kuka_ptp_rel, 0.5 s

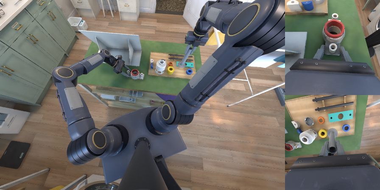R joints 16 14 -17 86 -13 69 1, 398 -480 225, 0 0 -100, -50 -87 0, 25. L joints 5 81 37 56 -16 69 -102, 524 -72 18, -39 -59 -71, -83 55 0, 51. Torso joints 529. Base. Camera 27 -21 697, 36 -13 -92, -34 -94 0

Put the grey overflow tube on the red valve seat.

R: PTP_REL {A1 -12.12, A2 -2.94, A3 5.11, A4 1.54, A5 -3.83, A6 6.54, A7 16.50}
R: GRIP(0.0)
L: GRIP(41.3)
